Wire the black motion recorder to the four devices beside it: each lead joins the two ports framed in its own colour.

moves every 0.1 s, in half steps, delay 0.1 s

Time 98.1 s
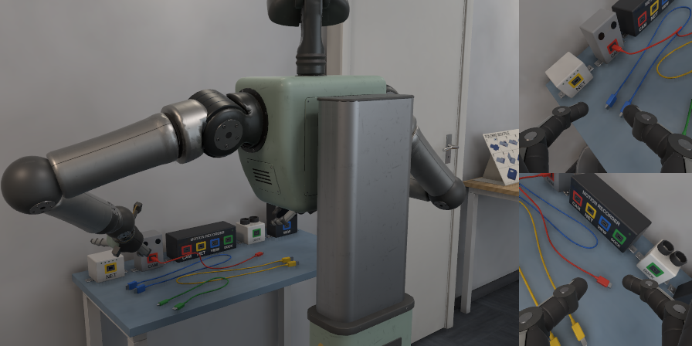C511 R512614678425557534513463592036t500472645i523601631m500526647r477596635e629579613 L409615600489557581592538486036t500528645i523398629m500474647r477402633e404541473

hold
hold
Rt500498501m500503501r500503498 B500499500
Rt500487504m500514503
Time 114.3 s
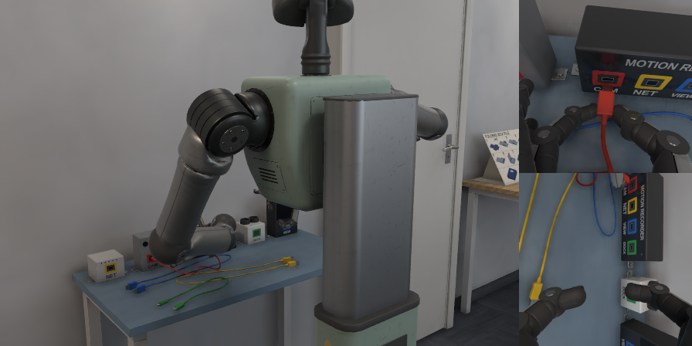C511 R508614677432568526462437567036t500472629i523603629m500526631r477599632e628535650 L440643667451558565580500560009t500514644i523421645m500487646r477419644e444593547

R518496505449564542500
R516496505455554539500
R512498503468538530500
R506498500483522517500
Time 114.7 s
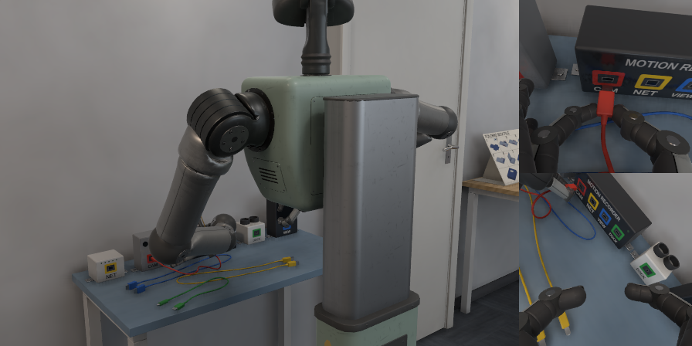C511 R512614679426558533508459591036t500472629i523603629m500526631r477599632e632534646 L440643667451558565580500560009t500514644i523421645m500487646r477419644e444593547

R502498498493510508500
hold
hold
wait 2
L498500504498494502500
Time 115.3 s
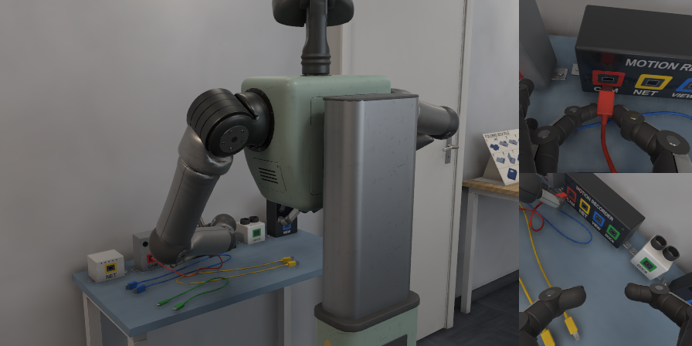C511 R512614679425557535514462592036t500472629i523603629m500526631r477599632e633535646 L440643667451558565580500560009t500514644i523421645m500487646r477419644e444593547

L497500510496490504500
L497498512496494504500
L493498510
L492498505
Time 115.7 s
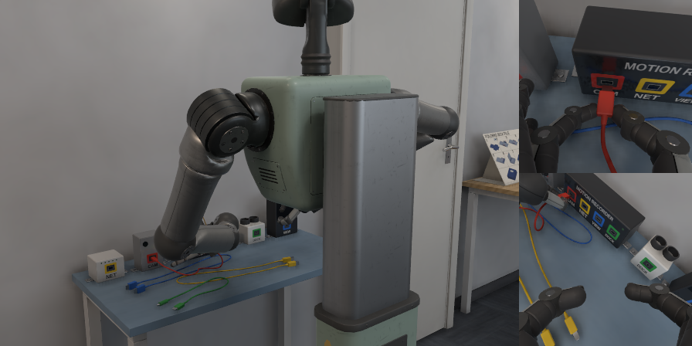C511 R512614679425557535514462592036t500472629i523603629m500526631r477599632e633535646 L439643669447559561577504563009t500514644i523421645m500487646r477419644e447592552

R498496496 L494498504
Lt500467479i500501500m500551457r500501500
L498498502
hold
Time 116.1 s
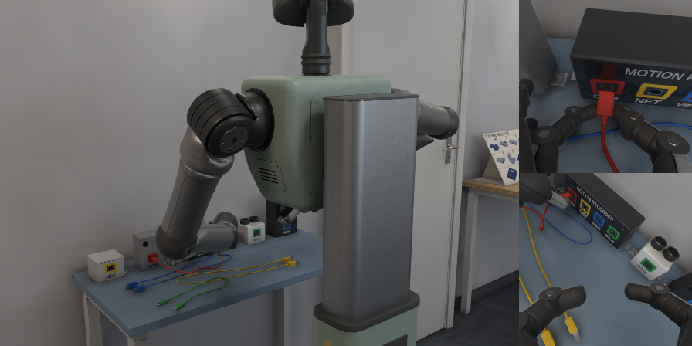C511 R512613679425557535514462592036t500472629i523603629m500526631r477599632e633535646 L439644670447559561577504563009t500514644i523421645m500487646r477420644e447591552

Li500501500r500503501
hold
L496496502
L494496506
L493498508
